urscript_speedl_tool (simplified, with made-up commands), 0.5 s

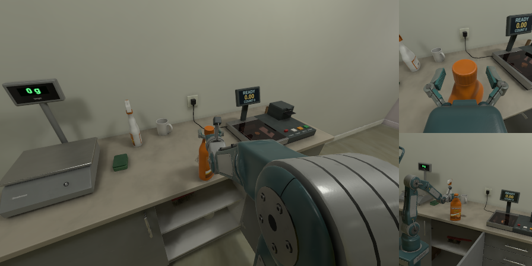R 41 348 565, -14 4 99, 99 0 14, 70. Camera 1504, 0 54 84, 100 0 0

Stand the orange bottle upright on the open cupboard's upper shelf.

speedl(in_tool([-0.001, 0.001, 0.003, 0.00, 0.00, 0.00]), a=5)
rq_move(0)
